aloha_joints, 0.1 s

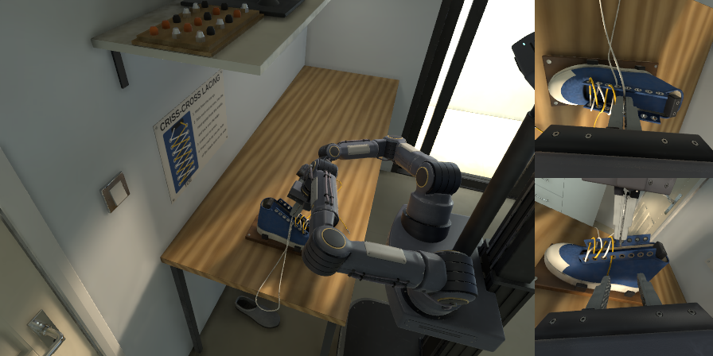R joints 68 89 87 105 -64 45 -85, 515 -127 138, 34 85 -41, 83 -6 56, 42. L joints 9 68 68 96 -94 82 168, 508 -26 161, 36 -3 -93, 93 -7 36, 3. Torso joints 535. Base. Camera 363 818 1047, 21 -73 -65, -96 -28 0
[0.149, 1.195, 1.186, 1.678, -1.635, 1.430, 2.928, 0.02, 1.182, 1.557, 1.518, 1.831, -1.114, 0.792, -1.476, 0.39, 0.535, 0.000, 0.000, 0.000]

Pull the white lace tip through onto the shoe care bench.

[0.149, 1.195, 1.186, 1.678, -1.635, 1.431, 2.928, 0.03, 1.178, 1.559, 1.506, 1.834, -1.123, 0.779, -1.471, 0.39, 0.535, 0.000, 0.000, 0.000]
